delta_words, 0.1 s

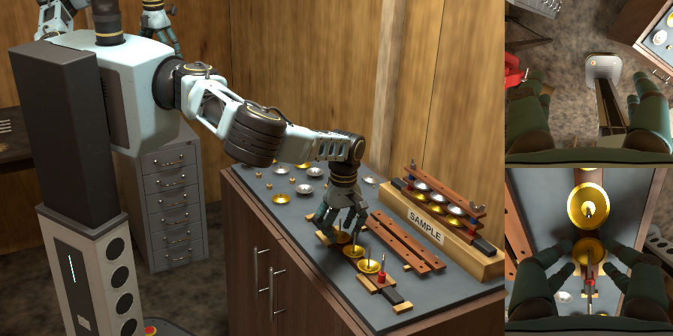R 187 770 1093, 0 100 0, -91 0 -40, 40, tips 18 -29 131, 19 28 131, -19 28 131, -19 -28 131. L -287 498 1615, 0 100 0, 81 0 -59, 112, tips 19 66 131, 19 -66 131, -19 -66 131, -19 66 131. Base. Camera 831, -1 48 88, 100 2 0

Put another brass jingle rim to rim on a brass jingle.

R left 1 up 34 away 1 open 1t500500500i500501500m500500500r500500500 L right 0 tipaway 0 B500500500
